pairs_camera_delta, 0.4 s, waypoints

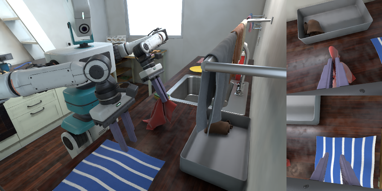R -47 152 538, 26 86 44, -58 50 -64, 33. L 105 16 807, 45 89 10, -60 39 -70, 8. Base. Camera 1444, -6 -90 -44

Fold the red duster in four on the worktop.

L: position x=+28 y=+39 z=+5 rotation rx=-0.1 ry=+0.1 rz=-0.1 grip=-1 | base forward=+0 left=+0 turn_left=+0.0
